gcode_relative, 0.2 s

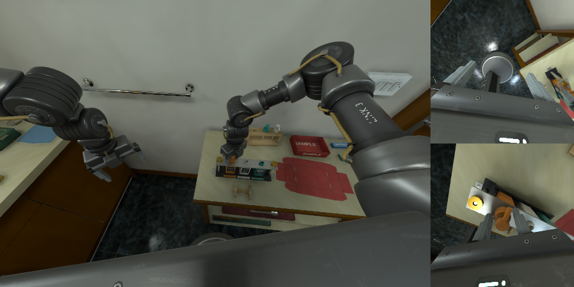R 478 -136 954, 0 0 -100, 47 -88 0, 44. L 401 261 1102, 0 0 -100, 47 -88 0, 110. Camera 125 -9 1542, 61 -8 -79, -13 -99 0

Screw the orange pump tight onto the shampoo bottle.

T1 G91 G1 X0.0 Y-0.3 Z-0.5 A0.0 B-0.2 C0.1 S19.4
